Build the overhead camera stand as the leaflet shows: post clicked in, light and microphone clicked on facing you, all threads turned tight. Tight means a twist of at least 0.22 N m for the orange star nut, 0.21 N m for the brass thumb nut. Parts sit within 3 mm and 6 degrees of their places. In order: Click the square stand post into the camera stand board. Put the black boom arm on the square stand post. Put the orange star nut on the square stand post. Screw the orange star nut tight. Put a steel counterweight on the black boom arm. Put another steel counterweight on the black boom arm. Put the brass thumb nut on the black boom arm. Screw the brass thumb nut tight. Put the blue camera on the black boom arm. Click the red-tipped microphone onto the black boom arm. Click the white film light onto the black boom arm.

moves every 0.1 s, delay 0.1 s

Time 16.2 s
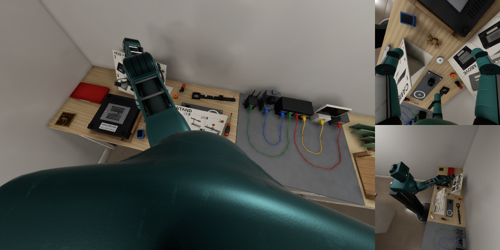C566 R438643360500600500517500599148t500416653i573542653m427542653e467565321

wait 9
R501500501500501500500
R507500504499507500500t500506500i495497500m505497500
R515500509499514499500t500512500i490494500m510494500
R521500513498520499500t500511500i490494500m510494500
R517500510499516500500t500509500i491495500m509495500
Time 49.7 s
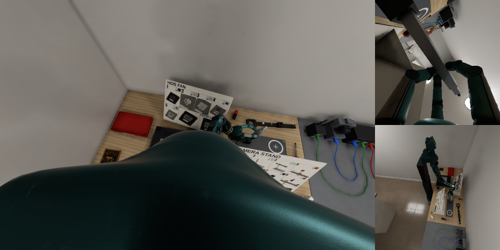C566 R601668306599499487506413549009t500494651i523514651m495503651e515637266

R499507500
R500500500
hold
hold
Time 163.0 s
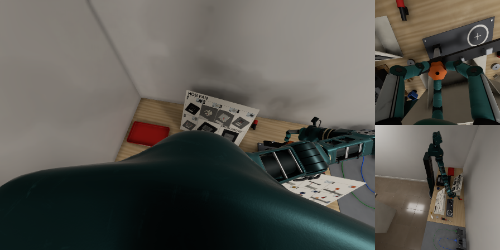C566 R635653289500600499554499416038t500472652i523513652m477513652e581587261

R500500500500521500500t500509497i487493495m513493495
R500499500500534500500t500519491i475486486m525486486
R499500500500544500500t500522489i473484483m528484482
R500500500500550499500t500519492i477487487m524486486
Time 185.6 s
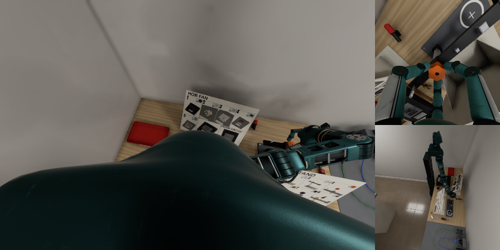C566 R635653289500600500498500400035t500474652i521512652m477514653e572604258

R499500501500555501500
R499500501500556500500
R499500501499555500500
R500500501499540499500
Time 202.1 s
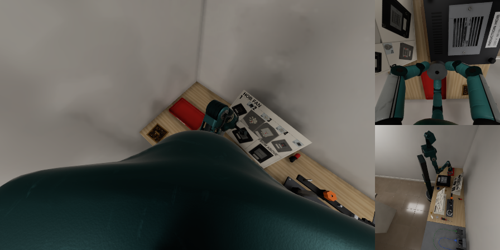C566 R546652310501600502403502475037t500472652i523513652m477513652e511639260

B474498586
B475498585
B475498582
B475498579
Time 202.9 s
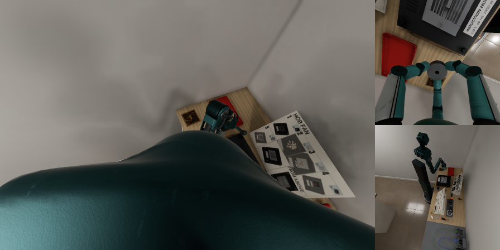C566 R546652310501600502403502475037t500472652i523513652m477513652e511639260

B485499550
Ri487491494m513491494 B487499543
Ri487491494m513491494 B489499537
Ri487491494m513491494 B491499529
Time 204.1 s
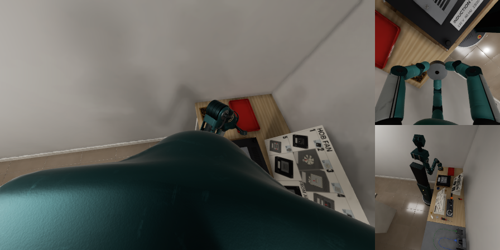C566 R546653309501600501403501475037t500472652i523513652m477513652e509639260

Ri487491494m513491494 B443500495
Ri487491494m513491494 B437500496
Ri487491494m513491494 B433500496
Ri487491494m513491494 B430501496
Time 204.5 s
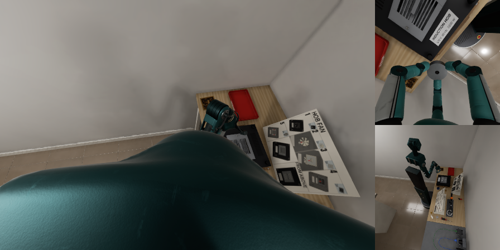C566 R546652310501600501403501475037t500472652i523513652m477513652e510639263

Ri487491494m513491494 B429501496
Ri487491494m513491494 B430501497
Ri487491494m513491494 B433501499
Ri487491494m513491494 B437501499
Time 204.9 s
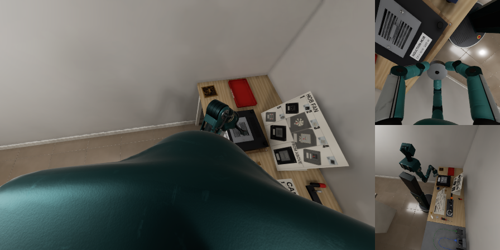C566 R546652310501600501403501475037t500472652i523513652m477513652e510639264

Ri487491494m513491494 B444500500
Ri487491494m513491494 B451500501
Ri487491494m513491494 B460500500
Ri487491494m513491494 B469501499
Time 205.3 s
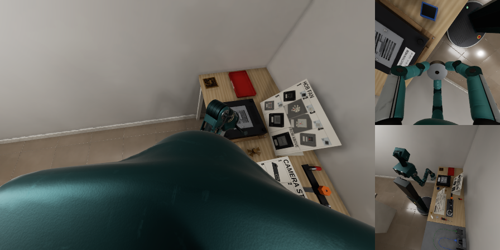C566 R546652310501600501403501475037t500472652i523513652m477513652e510639263

Ri487491494m513491494 B480501500
Ri487491494m513491494 B491500501
Ri487491494m513491494 B499500498
Ri487491494m513491494 B501500490
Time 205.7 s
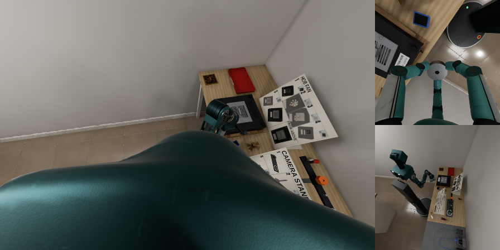C565 R546652310501600502403502475037t500472652i523513652m477513652e510639261

Ri487491494m513491494 B500500480
Ri487491494m513491494 B500500470
Ri487491494m513491494 B500500460
R501499497i487491494m513491494 B500500451
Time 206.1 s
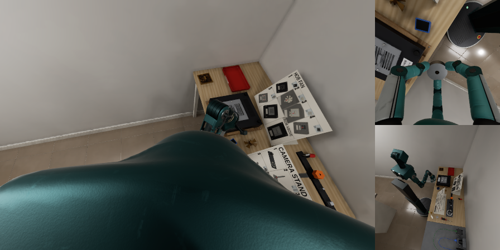C566 R546652310501600501403501475037t500472652i523513652m477513652e509639260

Ri487491494m513491494 B500500444
Ri487491494m513491494 B500500438
Ri487491494m513490494 B500500431
Ri487491494m513490494 B500500425
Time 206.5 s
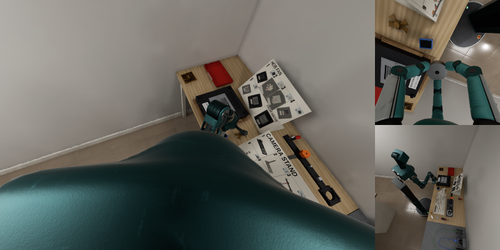C566 R546652310501600501403501475037t500472652i523513652m477513652e509639259

Ri487491494m512490494 B500500421
R501499499i487491494m512490494 B500500418
Ri487491494m512490494 B500500416
Ri487491494m512490494 B500500414
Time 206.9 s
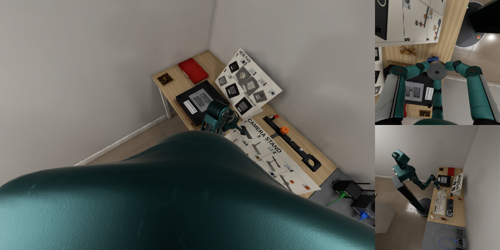C566 R546652310501600501403501475037t500472652i523513652m477513652e508639260

Ri487491494m512490494 B500500414
Ri487491494m512490494 B500500414
Ri487491494m512490495 B499500416
Ri487491494m512490495 B499500420
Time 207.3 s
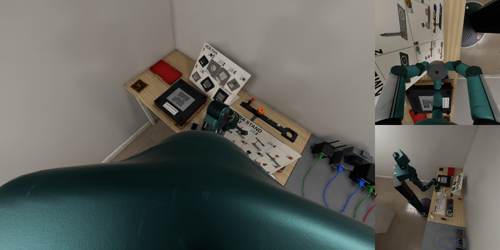C566 R546652310501600501403501475037t500472652i523513652m477513652e509639260

Ri487491494m512490495 B500500424
Ri487491494m512490494 B500500429
Ri487491494m512490494 B500500435
Ri487491494m512490494 B500500442
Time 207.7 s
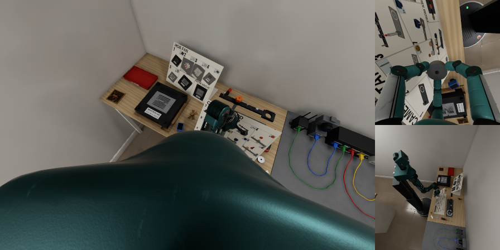C566 R546652310501600501403501475037t500472652i523513652m477513652e509639260

Ri487491494m512490494 B500500449
R499499500i487491494m512490494 B500500458
Ri487491494m512490494 B500500466
Ri487491494m512490494 B500500476
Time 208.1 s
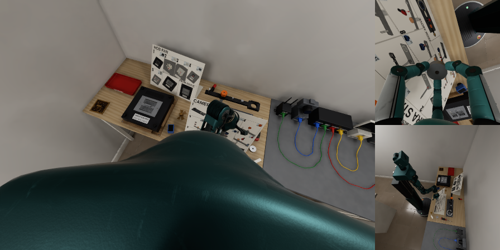C566 R546652310501600501403501475037t500472652i523513652m477513652e509639260

Ri487491494m512490494 B500500485
R499500500i487491494m512490494
Ri487491494m512490494
Ri487491494m512490494
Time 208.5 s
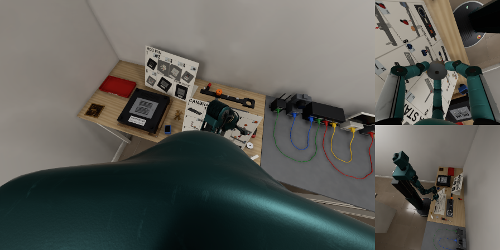C566 R546652310501600501403501475037t500472652i523513652m477513652e510639260

Ri487491494m512490494
R500499500i487491494m512490494
Ri487491494m512490494
Ri487491494m512490494
Ri487491494m512490494
Ri487491494m512490494
Ri487491494m512490494
Ri487491494m512490494
R499495504501498499500i487491494m512490494
R497488512502496498500i487491494m512490494
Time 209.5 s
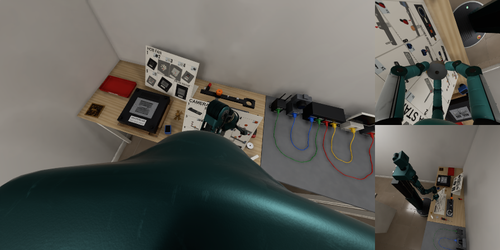C566 R546652310501600501403501475037t500472652i523513652m477513652e510639260

R495479521503493497500i487491494m512490494
R493472528505490496500i487491494m512490494
R491467536506488495500i487491494m512490494
R489464542506487494500i487491494m512490494
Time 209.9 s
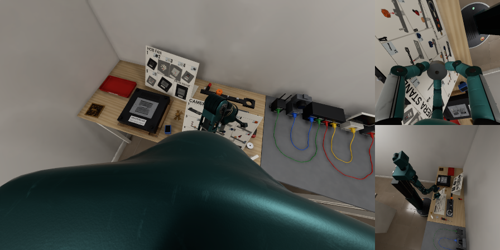C566 R544645318505600506406507466037t500472652i523513652m477513652e511638267

R488466549504488495500i487491494m512490494
R487472554501489498500i487490494m512490494
R487482558498490500500i487490494m512490494
R486492560497491502500i487490494m512490494
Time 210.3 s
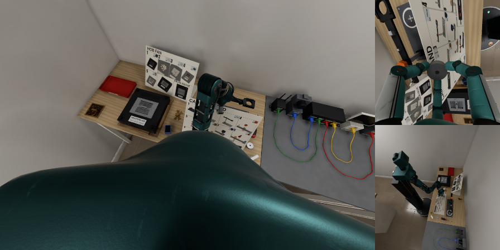C566 R540631338510599512414514451037t500472652i523513652m477513652e511631284

R486500559496492503500i487490494m512490494
R487505556495493503500i487490494m512490494
R488509551495494503500i487490494m512490494
R488512545496495504500i487490494m512490494
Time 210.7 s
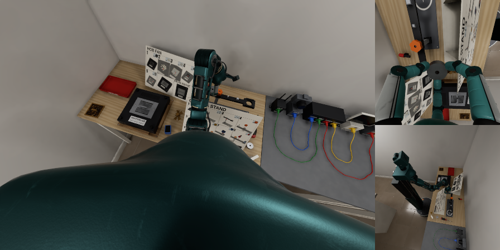C566 R534630362506600506420508440037t500472652i523513652m477513652e510619300

R490515538497496503500i487490494m512490494
R492517530498497503500i487490494m512490494
R495519521500498502500i487490494m512490494
R497521512500499501500i487490494m512490494
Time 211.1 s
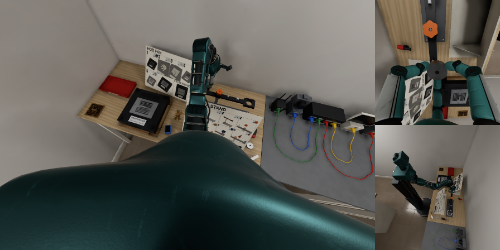C566 R530636378501600499424500435037t500472652i523513652m477513652e510610309

R499517504i487490494m512490494
Ri487490494m512490494
R500501499501500500500i487490494m512490494
Ri487490494m512490494
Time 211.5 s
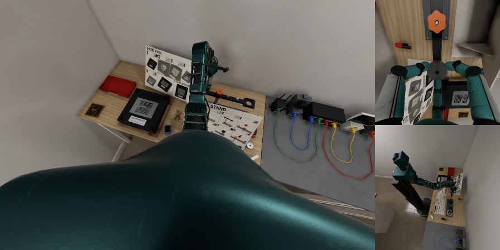C566 R529642381500600499425499434037t500472652i523513652m477513652e509610309

Ri487490494m512490494
Ri487490494m512489494
R501500500i487490494m512489494
R501501500i487490494m512489494
R500503500501499500500i487490494m512489494
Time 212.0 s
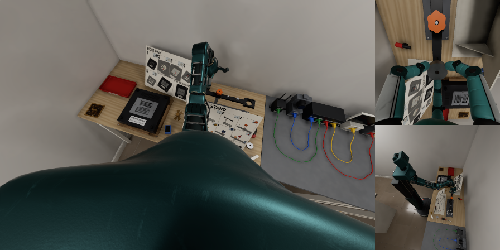C566 R529642381500600500425500434037t500472652i523513652m477513652e509610309

R500504500i487490494m512489494
R500503500i487490494m512489494
R500503499i487490494m512489494
R500504499501499499500i487490494m512489494
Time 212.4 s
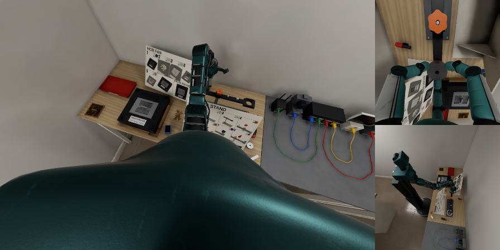C566 R529644381500600500426500433037t500472652i523513652m477513652e509611308

R500504500i487490494m512489494
R500505500500500500500i487490494m512489494
R500505500i487490494m512489494
R500505500i487490494m512489494
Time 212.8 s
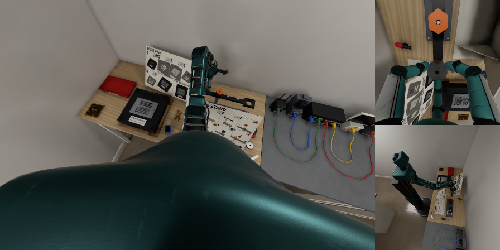C566 R529646381501600501426501433037t500472652i523513652m477513652e509612307

R500505500i488490494m512489494
R500505499i488490494m512489494
R500505499i488490494m512489494
R500505500i488490494m512489494
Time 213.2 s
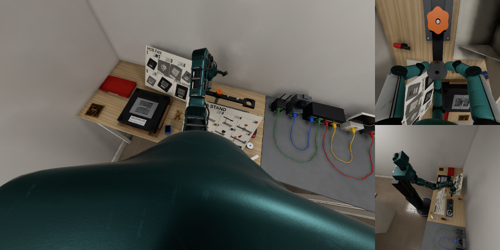C566 R529648381501600501426501433037t500472652i523513652m477513652e509613307

R500505500i488490494m512489494
R500505500i488490494m512489494
R500506500i488490494m512489494
R500506500i488490494m512489494
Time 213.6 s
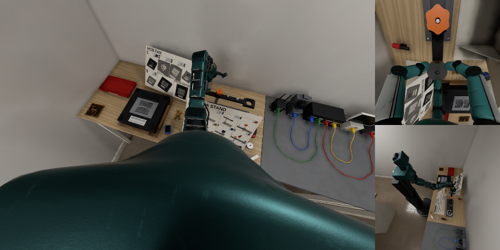C566 R529651381501600501426501433037t500472652i523513652m477513652e509613306

R500505499i488490494m512489494
R500505499i488490494m512489494
R500505500i488490494m512489494
R500505500i488490494m512489494
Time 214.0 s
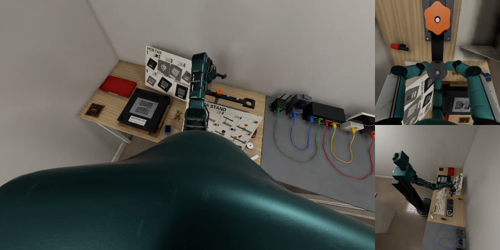C566 R529653381501600501426501433037t500472652i523513652m477513652e509614306

R500505500i488490494m512489494
R500505500i488490494m512489494
R500505500i488490494m512489494
R500505500i488490494m512489494
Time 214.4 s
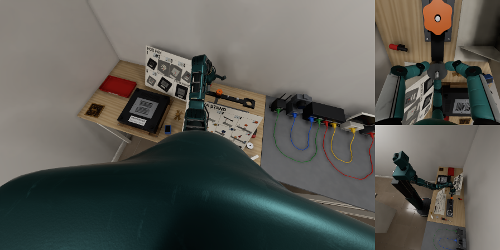C566 R529656381501600501426501433037t500472652i523513652m477513652e509615305

R500505499i488490494m512489494
R500504500i488490494m512489494
R500503500i488490494m512489494
Ri488490494m512489494
